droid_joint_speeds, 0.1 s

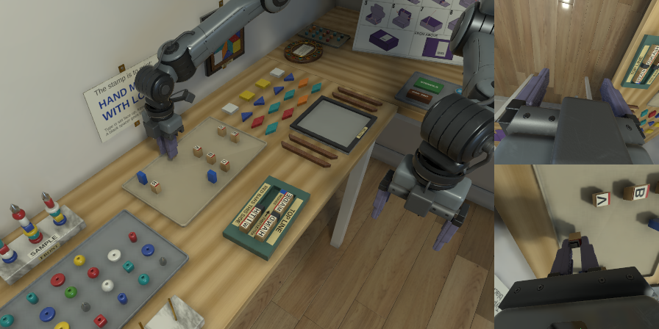R joints -10 2 18 81 -16 -71 -5, 330 -362 46, 0 0 -100, -4 100 0, 19. L joints -15 -9 12 115 -35 -100 20, 330 240 216, 0 0 -100, 0 -100 0, 94. Torso joints 771. Base. Camera 778 247 725, -56 -43 -71, -60 80 -1

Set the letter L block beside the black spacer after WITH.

[-0.21, 0.01, -0.20, 0.48, -0.41, -0.23, -0.32, 0.88, 0.00, 0.00, 0.01, 0.01, 0.00, 0.00, -0.01, 0.00, -0.001, 0.000, 0.000, 0.00]
